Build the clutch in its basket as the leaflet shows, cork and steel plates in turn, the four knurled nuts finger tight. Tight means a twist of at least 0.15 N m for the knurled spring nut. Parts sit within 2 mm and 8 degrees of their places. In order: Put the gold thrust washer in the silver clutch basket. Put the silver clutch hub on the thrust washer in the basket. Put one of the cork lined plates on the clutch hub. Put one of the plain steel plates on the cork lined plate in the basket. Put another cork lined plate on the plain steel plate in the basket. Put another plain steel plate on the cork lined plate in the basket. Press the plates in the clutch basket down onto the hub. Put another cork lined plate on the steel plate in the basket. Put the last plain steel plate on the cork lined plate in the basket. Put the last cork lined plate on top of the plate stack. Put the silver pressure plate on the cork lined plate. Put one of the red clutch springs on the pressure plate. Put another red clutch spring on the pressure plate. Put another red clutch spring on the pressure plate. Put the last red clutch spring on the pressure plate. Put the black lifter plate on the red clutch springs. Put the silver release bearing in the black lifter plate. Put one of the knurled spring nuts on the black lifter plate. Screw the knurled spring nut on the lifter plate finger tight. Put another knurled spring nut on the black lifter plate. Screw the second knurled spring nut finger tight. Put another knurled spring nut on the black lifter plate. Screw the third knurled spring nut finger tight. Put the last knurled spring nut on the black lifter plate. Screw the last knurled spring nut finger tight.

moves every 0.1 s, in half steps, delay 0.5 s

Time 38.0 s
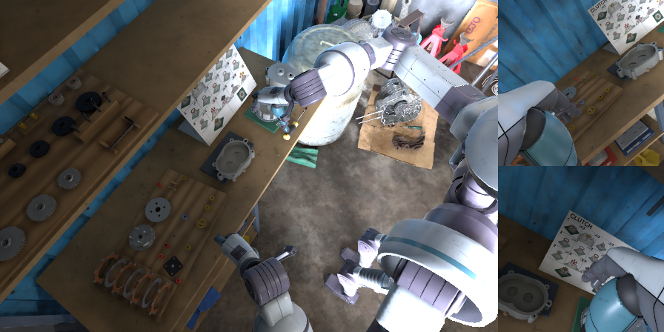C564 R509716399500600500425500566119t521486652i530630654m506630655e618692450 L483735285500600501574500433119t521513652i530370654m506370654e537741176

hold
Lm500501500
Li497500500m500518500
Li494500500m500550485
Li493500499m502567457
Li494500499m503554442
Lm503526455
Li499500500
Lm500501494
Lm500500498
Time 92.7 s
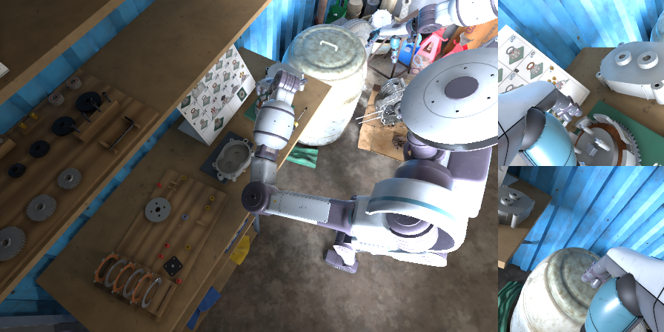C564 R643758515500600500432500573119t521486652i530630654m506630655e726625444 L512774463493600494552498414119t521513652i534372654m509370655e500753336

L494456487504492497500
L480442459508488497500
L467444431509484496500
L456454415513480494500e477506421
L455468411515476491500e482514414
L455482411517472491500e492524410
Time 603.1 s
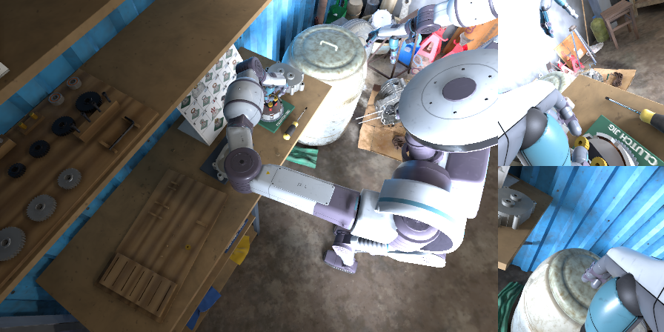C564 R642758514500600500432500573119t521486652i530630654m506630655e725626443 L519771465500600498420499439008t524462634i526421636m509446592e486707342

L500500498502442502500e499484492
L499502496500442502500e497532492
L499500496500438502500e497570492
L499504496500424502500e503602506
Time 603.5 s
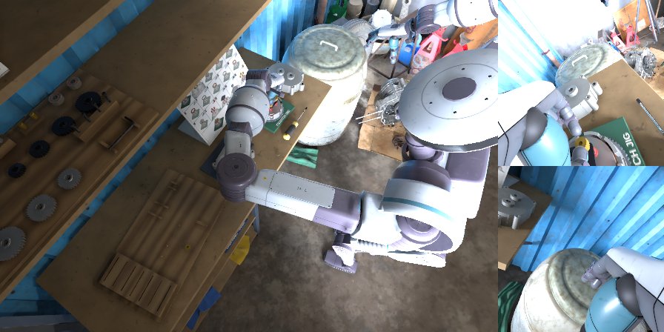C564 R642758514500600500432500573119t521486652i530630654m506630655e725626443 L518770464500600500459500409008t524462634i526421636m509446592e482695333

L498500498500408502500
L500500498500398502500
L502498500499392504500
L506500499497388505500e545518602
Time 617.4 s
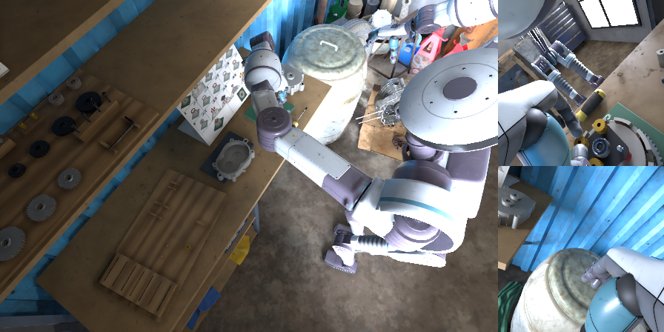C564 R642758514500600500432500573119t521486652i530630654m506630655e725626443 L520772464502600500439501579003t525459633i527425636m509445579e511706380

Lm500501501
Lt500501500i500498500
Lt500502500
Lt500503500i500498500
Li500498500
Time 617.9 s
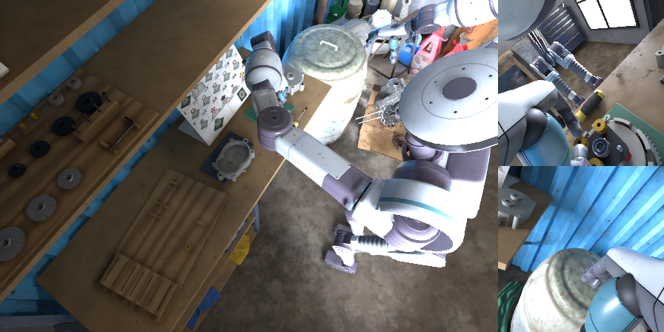C564 R642758514500600500432500573119t521486652i530630654m506630655e725626443 L520772464501600500439501579004t525459633i527425636m509444579e512706380

L498498500500498500500m500500501
L498496500500480500500t499499501i499499500m500501507
L498492500500456500500m500501509e475504476
L498494498500426500500i499500499m500501509e455510451
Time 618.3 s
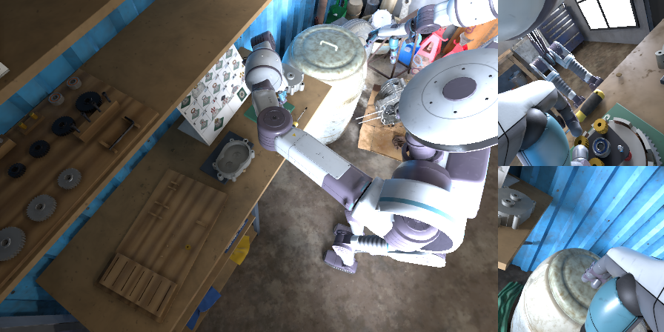C564 R642758514500600500432500573119t521486652i530630654m506630655e725626443 L520772464501600500439501579006t525461633i527424636m509445580e512706380

L494496499500402500500m500499506
L494500499500390500500m500499504e425520402
L496500499502386498500
L496498499504386497500e423508378
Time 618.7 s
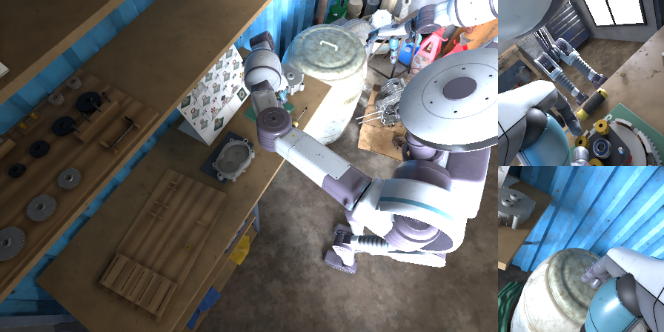C564 R642758514500600500432500573119t521486652i530630654m506630655e725626443 L520771465501600500432501573008t524462633i527422636m509446584e511706380

L495498497504388497500m500500501
L495496497504396497500e443484390
L499500496504406497500
L500498498506416499500e466454425
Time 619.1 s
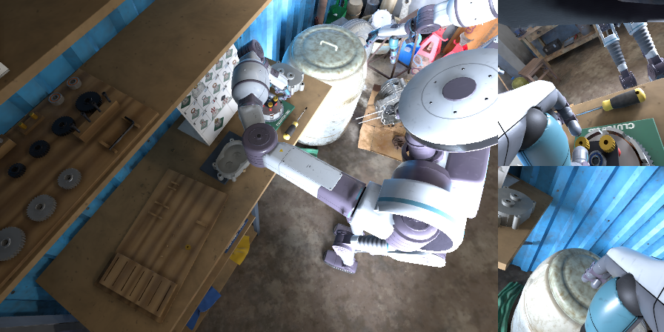C564 R642758514500600500432500573119t521486652i530630654m506630655e725626443 L520771465499600499401499513007t524462634i526422635m509446592e500709367

L500498498506428499500
L500498498504436499500
L500500498502440500500e494430481
L500500498502442500500
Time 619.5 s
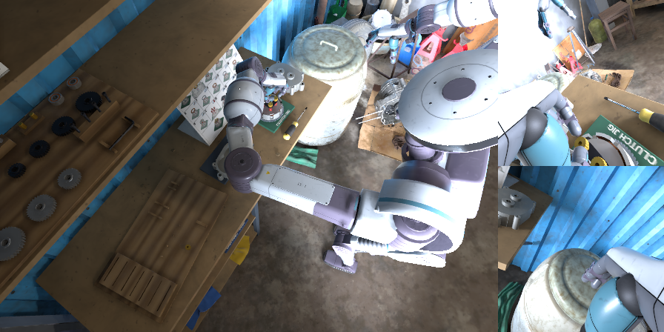C564 R642758514500600500432500573119t521486652i530630654m506630655e725626443 L519771465500600498419499441007t524462634i526422635m509446593e487708344

L500500498502444500500e498460488
L501504496500444500500e496508491
L499502496500444502500e494548489
L497500496500434502500e497584492
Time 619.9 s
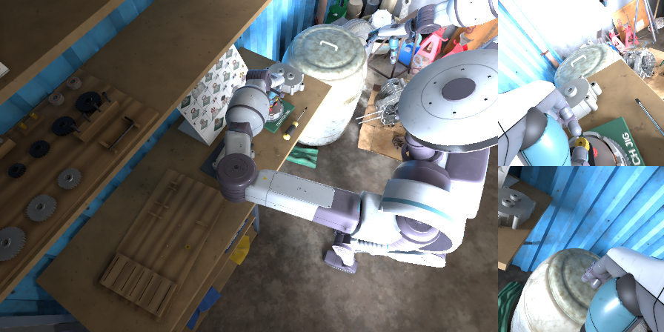C564 R642758514500600500432500573119t521486652i530630654m506630655e725625443 L519771464500600499459500409007t524462634i526422635m509446593e482697333

L499502496500418502500e506600511
L500500498501404504500
L502498500501396504500
L504498501499390504500e537516589
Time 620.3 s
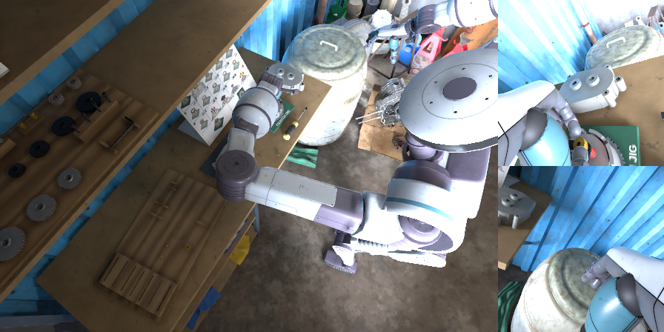C564 R642758514500600500432500573119t521486652i530630654m506630655e725626443 L519771464501600499498499400007t524462634i526422635m509446593e482690332

L506500499497386505500e545506604
L506500499497386505500e555500612
L504500499497388505500e559486611
L504498501495394505500e561488603
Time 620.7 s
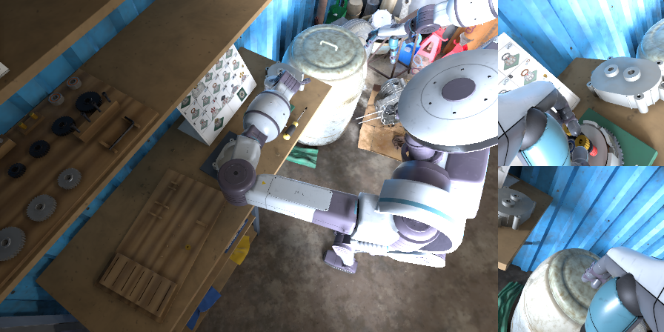C564 R642757514500600500432500573119t521486652i530630654m506630655e725626443 L518771463502600500555499416007t524462634i526422635m509446593e483706333

L504502501495414505500
L504506501496440503500e541512556
L502506500496468503500
hold
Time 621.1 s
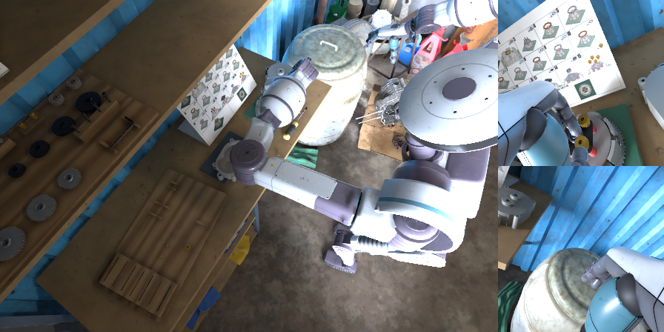C564 R642758514500600500432500573119t521486652i530630654m506630655e725626443 L519771463502600501598498481007t524462634i526422635m509446593e491709351

hold
hold
Lt500498499i500502500
Lt500495499i500505500
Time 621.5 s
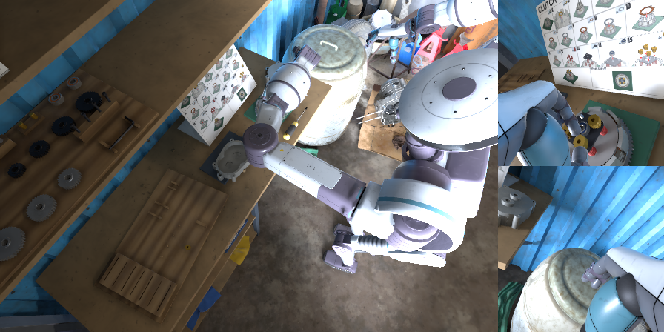C564 R642758514500600500432500573119t521486652i530630654m506630655e725626443 L520772463500600500594499535007t524462634i526422635m509446593e500710367

Lt500495500
Lt500501500i500501500
Lt501498498i501503498m500500499
Lm500500496
L500502500500506500500t501496498i501504498
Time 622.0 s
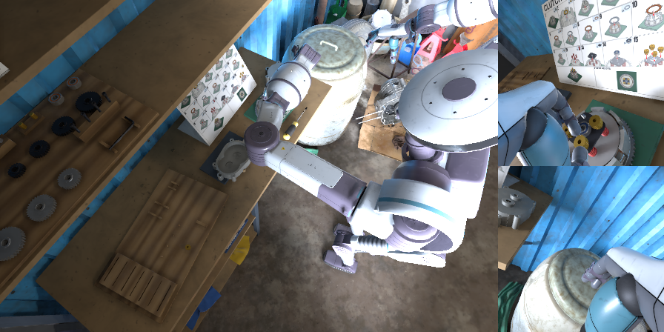C564 R642758514500600500432500573119t521486652i530630654m506630655e725626443 L520772463499600499593501537007t524462634i526422635m509446593e502709369

L498500500500526500500t500497499m500500496e485482482
L496498501500552500500m500500497
L496498499502582498500e452460436
L496500499502602498500i500503499
L496502499502612498500e442464403
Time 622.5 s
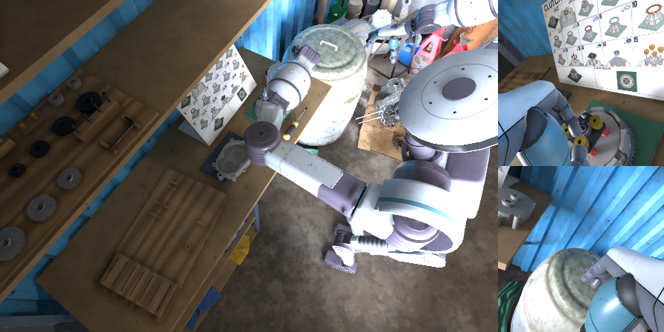C564 R642758514500600500432500573119t521486652i530630654m506630655e725626443 L520772463499600499593501536004t524460632i527424635m509445590e502709369

L496502501502612498500
L496502503502612498500e453482401
L498502502502610498500
L498502500504598497500e472488426
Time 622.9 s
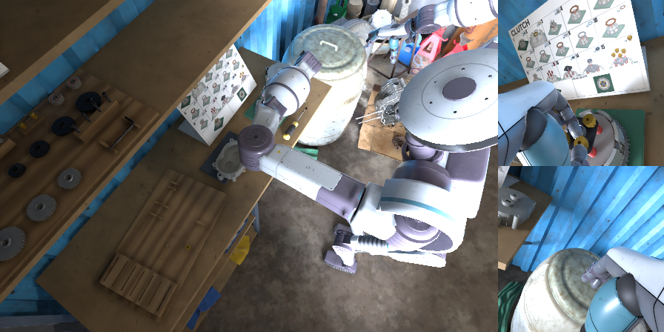C564 R642758514500600500432500573119t521486652i530630654m506630655e725626443 L519772463499600499600501503004t524459633i527424635m509445587e496704362

L498502500503586495500e482472448
L498502502501578496500
L500502502501568496500e492488477
L500502502501562496500
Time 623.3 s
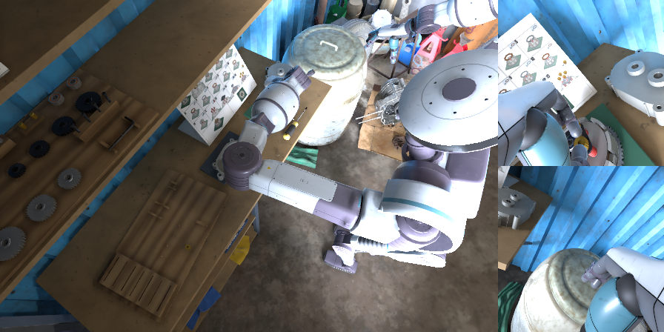C564 R642758514500600500432500573119t521486652i530630654m506630655e725626443 L519772463499600498572500430004t524460633i527425635m509446587e486698343

L498502502501560496500
L498502502502560498500
L500502502502560498500e504538509
L502502502500560498500
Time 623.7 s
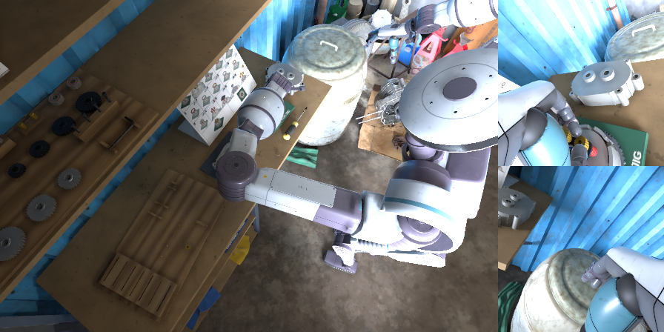C564 R642758514500600500432500573119t521486652i530630654m506630655e726626443 L519772464498600499509499400004t524459633i527424635m509446587e482692332

L502502502500560498500e511548528
L502504502498568498500
L502504502498580498500t501496499i501504499m500500499
L502504502498590498500t501495499m500500498e537540581
